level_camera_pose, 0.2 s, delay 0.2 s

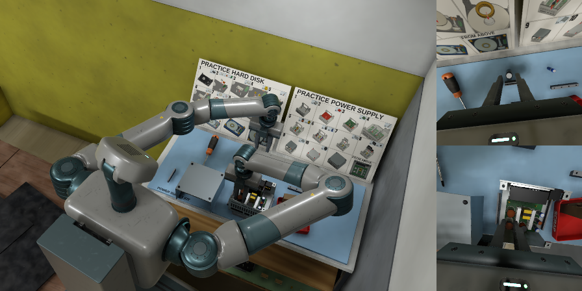R 138 1428 892, 0 100 0, 92 0 -40, 21. L 235 1405 1119, 0 100 0, 92 0 -39, 36. Base. Camera 1496, 3 78 63, 100 -4 0
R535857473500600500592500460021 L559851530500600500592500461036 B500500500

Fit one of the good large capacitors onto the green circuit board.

R535857473500600500592500460015 L559860530500600500592500461036
